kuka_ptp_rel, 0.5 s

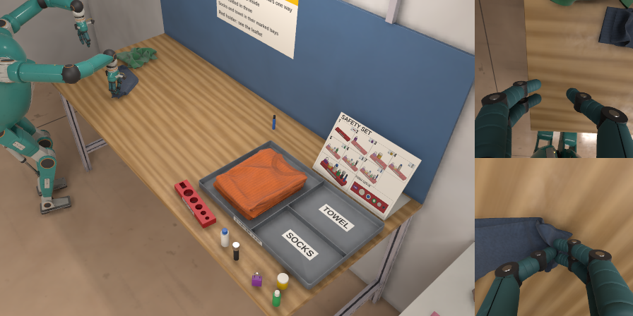R joints 99 60 -81 84 -86 79 -2, 566 -215 30, -1 2 -100, -68 -74 -1, 0, tips 0 -5 141, 12 7 144, -12 8 145. L joints 107 66 -69 102 -80 95 -16, 497 187 161, 0 1 -100, 25 -97 -1, 35, tips 0 27 146, 12 -26 147, -12 -25 147. Torso joints 426. Base. Camera 300 -2466 1488, 30 67 -68, 91 -42 -1

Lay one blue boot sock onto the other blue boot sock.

R: PTP_REL {A1 2.67, A2 -2.33, A3 0.99, A4 -3.66, A5 1.32, A6 3.02, A7 -0.77}
R: SET_index({index_x 0.0, index_y -1.1, index_z 0.0})
L: GRIP(35.3)
